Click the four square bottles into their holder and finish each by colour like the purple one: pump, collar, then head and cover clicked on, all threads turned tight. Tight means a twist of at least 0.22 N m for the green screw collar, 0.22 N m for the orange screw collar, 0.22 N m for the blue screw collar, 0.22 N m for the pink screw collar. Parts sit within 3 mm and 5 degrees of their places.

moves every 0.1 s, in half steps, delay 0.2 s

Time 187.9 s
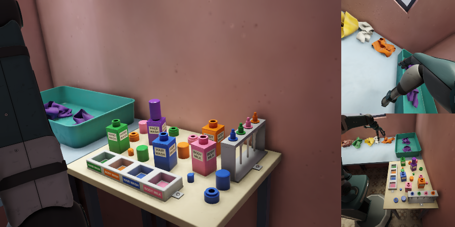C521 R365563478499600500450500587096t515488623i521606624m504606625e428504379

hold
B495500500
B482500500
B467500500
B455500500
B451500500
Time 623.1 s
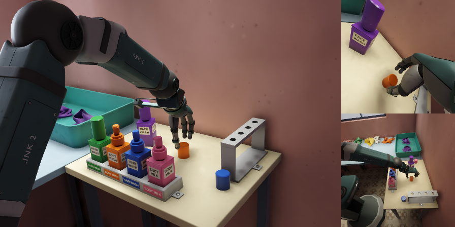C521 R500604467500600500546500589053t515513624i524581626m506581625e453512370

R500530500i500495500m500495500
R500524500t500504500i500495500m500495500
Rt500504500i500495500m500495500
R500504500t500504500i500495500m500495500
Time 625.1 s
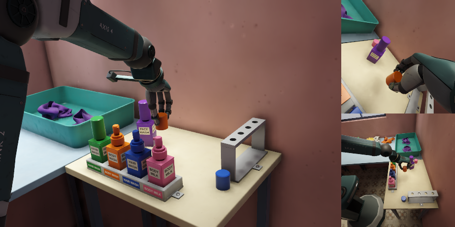C521 R484581460500600500539500592030t515524624i524568625m507569625e444502356

R415446466499486502500
R417454466499486502500
R429480471499488502500
R442508479499490502500
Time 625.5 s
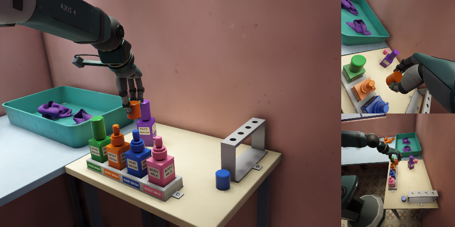C521 R468570453501600501531499595030t515524624i524568625m507569625e436497342

R464520489t500510498i499495499
R485518497500498500500t500508498i500496499m499496499
R494514501500498500500
hold
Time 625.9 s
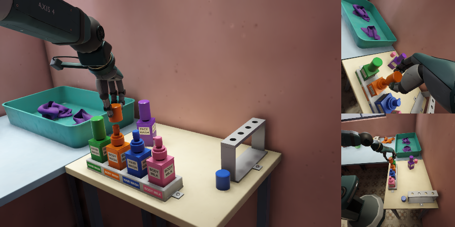C521 R456569447500600500524500597030t515524624i524568625m507569625e432495335

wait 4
R501500498
hold
hold
hold
R500504500502500501500
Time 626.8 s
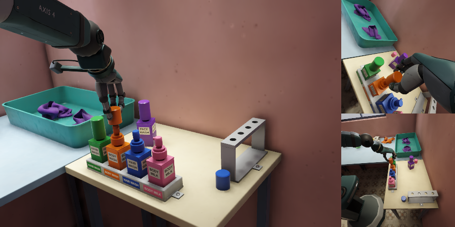C521 R456571447500600500524500597030t515524624i524568625m506570625e432496335

R498508499504502500500
R498514499
R500520500
R500524500
R500522500
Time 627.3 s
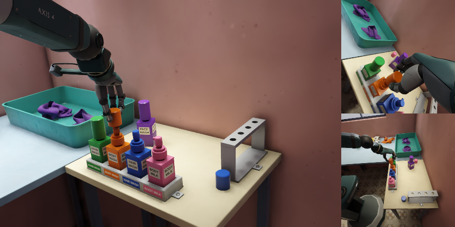C521 R456572447500600502524498597030t515524624i524568625m506570625e432495335

R500520500
R500522500
R500522500
R500520500
